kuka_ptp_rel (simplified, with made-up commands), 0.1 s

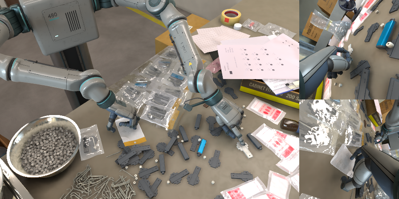R joints 105 24 65 90 -74 -48 -4, 584 24 794, 27 -24 -93, 24 95 -18, 37, tips 15 9 115, 14 86 115, 6 36 87, -9 32 78, -18 32 70. L joints 101 28 43 51 -96 -39 63, 778 350 781, 14 28 -95, -97 -15 -19, 0, tips 33 -78 94, 29 -110 116, 5 -29 74, -8 -26 68, -19 -29 65. Torso joints 684. Camera 1129 -127 1562, -60 29 -74, 48 88 -5

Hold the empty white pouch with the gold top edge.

R: PTP_REL {A1 0.27, A2 -0.02, A3 -0.18, A4 0.54, A5 -0.32, A6 0.10, A7 0.65}
R: GRIP(36.9)
L: PTP_REL {A1 1.01, A2 2.62, A3 -0.35, A4 2.62, A5 -0.96, A6 3.90, A7 -5.28}
L: GRIP(0.6)
